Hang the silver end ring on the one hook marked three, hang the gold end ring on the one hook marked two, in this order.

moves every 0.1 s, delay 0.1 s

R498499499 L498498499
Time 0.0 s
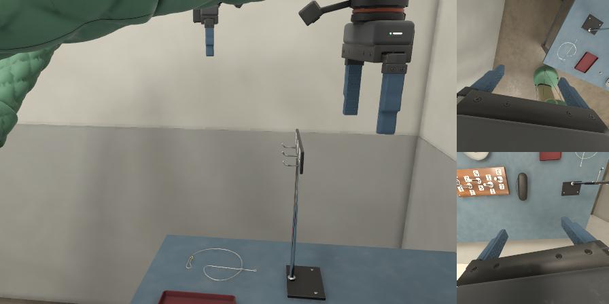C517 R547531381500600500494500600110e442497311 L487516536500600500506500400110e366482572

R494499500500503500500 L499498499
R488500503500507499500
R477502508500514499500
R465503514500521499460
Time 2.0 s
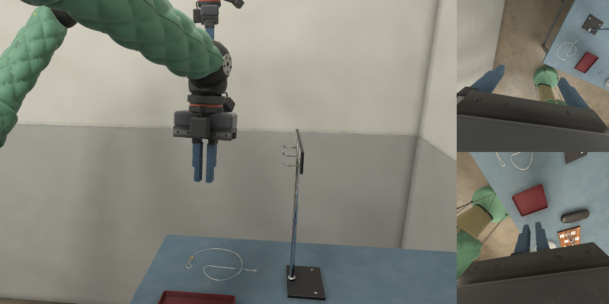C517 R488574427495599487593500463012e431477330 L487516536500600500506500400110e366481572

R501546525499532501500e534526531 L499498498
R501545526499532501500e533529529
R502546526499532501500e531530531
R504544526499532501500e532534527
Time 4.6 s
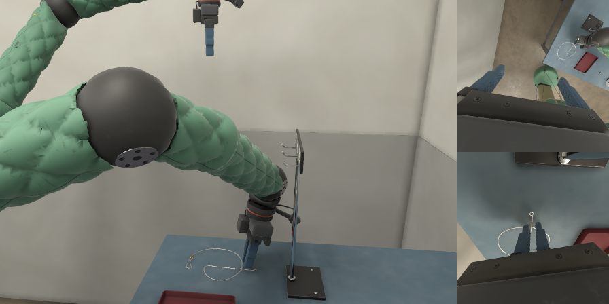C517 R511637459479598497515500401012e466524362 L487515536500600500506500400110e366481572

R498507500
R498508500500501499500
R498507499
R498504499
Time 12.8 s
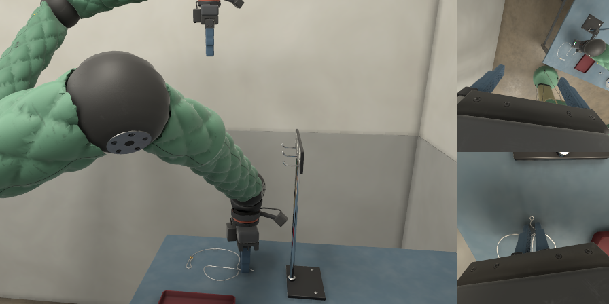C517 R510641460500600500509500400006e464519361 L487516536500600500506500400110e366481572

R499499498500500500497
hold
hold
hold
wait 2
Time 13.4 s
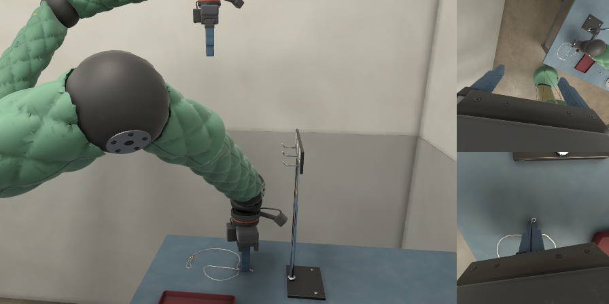C517 R510641460500600500509500400001e465519361 L487516536500600500506500400110e366481572

hold
R499495499
R499489499
R499480499
R498474499
R498475499
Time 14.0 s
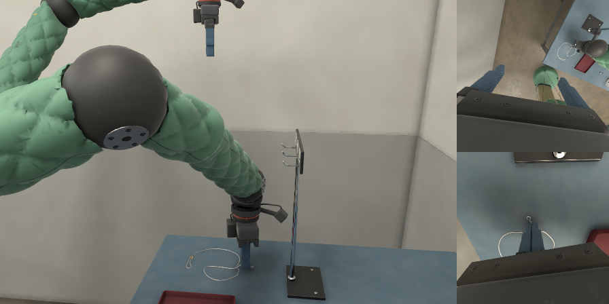C517 R510637459500600500509500400001e464517360 L487516536500600500506500400110e366481572

R499480500e499498504
R500489500
hold
R499499498
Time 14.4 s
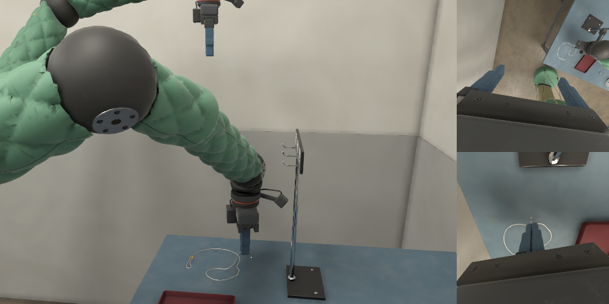C517 R510629460500600500509500400001e462513359 L487516536500600500506500400110e366481572

hold
hold
hold
hold
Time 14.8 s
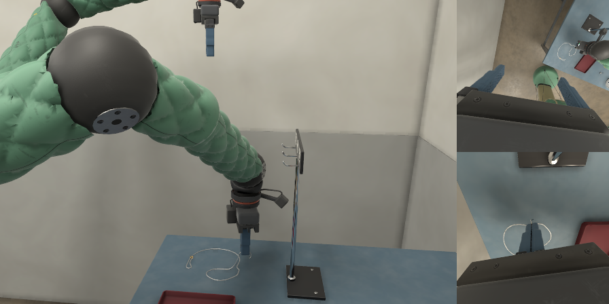C517 R510629459500600500509500400001e461513358 L487516536500600500506500400110e366481572

hold
hold
hold
hold
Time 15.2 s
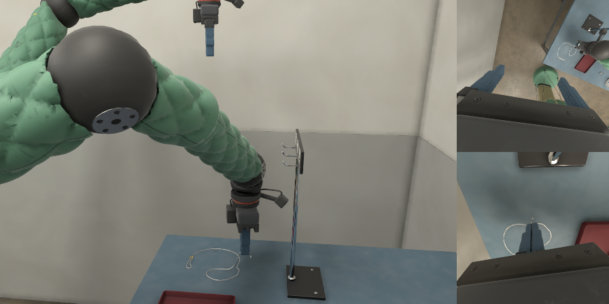C517 R510629460500600500509500400001e462513358 L487516536500600500506500400110e366481572

hold
hold
hold
hold
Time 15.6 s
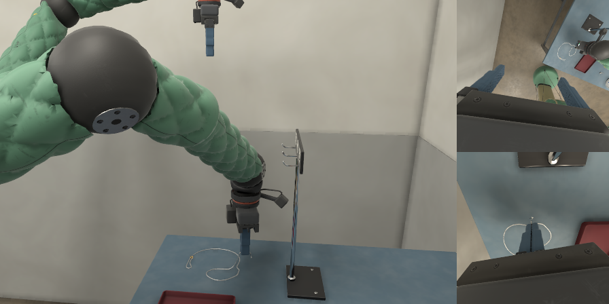C517 R510629460500600500509500400001e461513358 L487516536500600500506500400110e366481572

hold
hold
hold
hold
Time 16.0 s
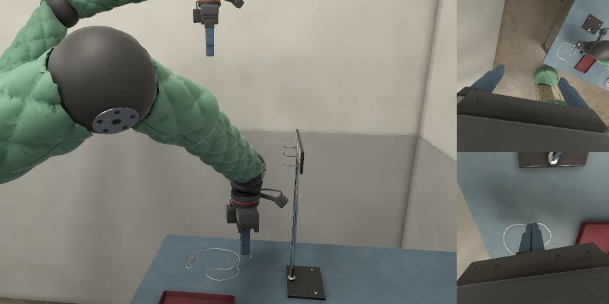C517 R510629460500600500509500400001e461513358 L487516536500600500506500400110e366481572

hold
hold
hold
hold
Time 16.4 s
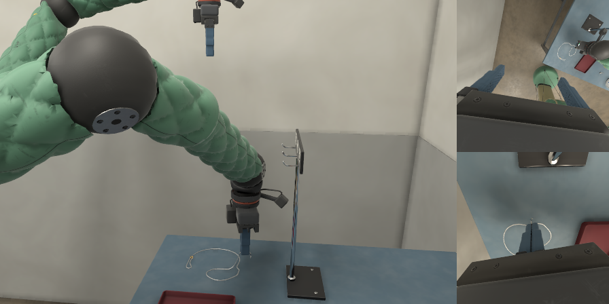C517 R510629460500600500509500400001e461513358 L487516536500600500506500400110e366481572

hold
hold
hold
hold
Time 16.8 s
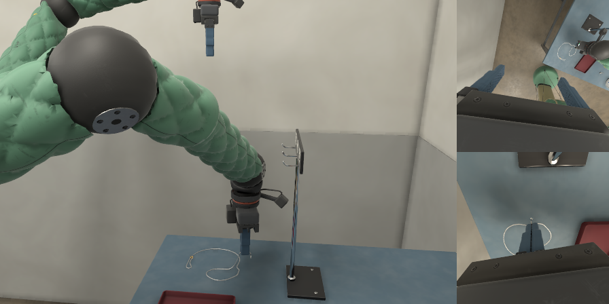C517 R510629460500600500509500400001e461513358 L487516536500600500506500400110e366481572

hold
hold
hold
hold
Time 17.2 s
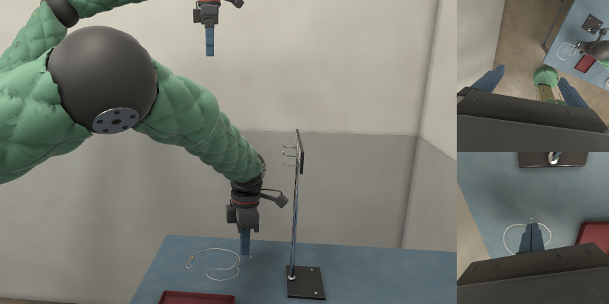C517 R510629460500600500509500400001e461513358 L487516536500600500506500400110e366481572

hold
hold
hold
hold
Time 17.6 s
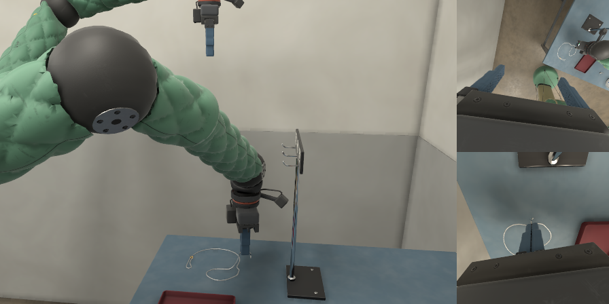C517 R510629460500600500509500400001e461513358 L487516536500600500506500400110e366481572

hold
hold
hold
hold
hold
